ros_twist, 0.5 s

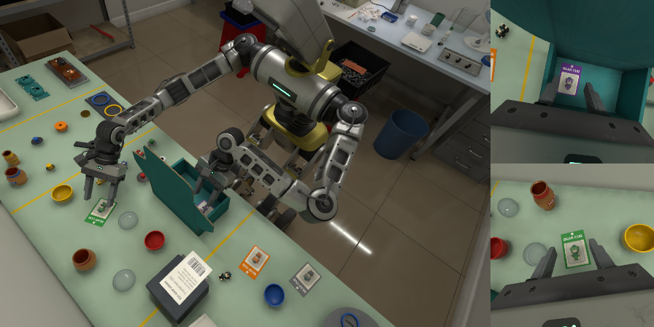R 711 -159 57, 59 32 -74, 48 -88 0, 62. L 484 56 97, 47 3 -88, 6 -100 0, 47. Base. Camera 750 366 833, -49 -34 -80, -70 70 13

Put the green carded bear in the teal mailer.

right_twist: {linear: {x: 0.003, y: 0.003, z: -0.072}, angular: {x: 0.00, y: 0.00, z: 0.00}}
right_gripper: {position: 0.034}
left_twist: {linear: {x: -0.051, y: 0.171, z: 0.066}, angular: {x: 0.03, y: -0.19, z: 0.08}}
left_gripper: {position: 0.061}
cmd_vel: {linear: {x: 0.000, y: 0.000}, angular: {z: 0.000}}
